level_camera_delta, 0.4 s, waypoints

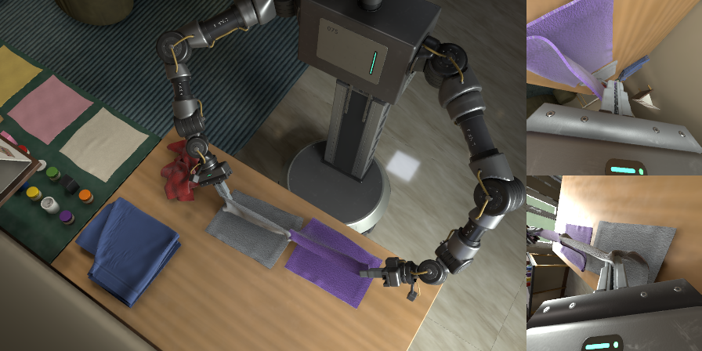R -161 1545 706, 42 68 -60, -86 51 -2, 3. L 275 1553 447, -87 47 14, -46 -69 -57, 3. Base. Camera 2482, -2 89 46, 100 3 0

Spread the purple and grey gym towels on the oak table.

R479535468506513494497 L484531477506485485498 B500500500
